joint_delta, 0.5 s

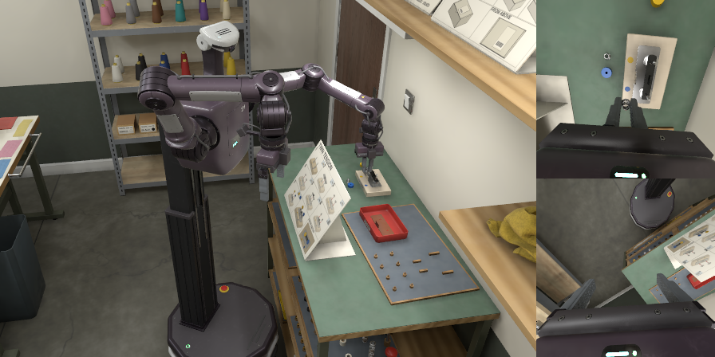R joints -1 146 17 104 -84 57 117, 395 -348 497, 0 0 -100, 0 100 0, 110. L joints 88 57 -107 69 -72 5 42, 525 437 114, 0 0 -100, 88 47 0, 15. Torso joints 843. Base. Camera 792 -1378 1238, -31 78 -55, 93 36 -1

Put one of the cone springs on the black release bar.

R505499500503498500500500 L474399484298513561414491 B500500500
